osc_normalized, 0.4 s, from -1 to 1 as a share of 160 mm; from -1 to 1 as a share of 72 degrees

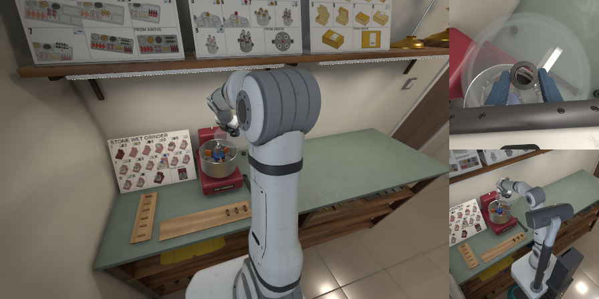R 614 -90 322, 31 -40 -86, -78 -62 0, 41. Base. Camera 6 127 731, 75 -21 -63, -27 -96 0

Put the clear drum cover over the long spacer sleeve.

[0.000, 0.411, 0.012, 0.000, 0.000, 0.000, 0.44, 0.000, 0.000, 0.000]
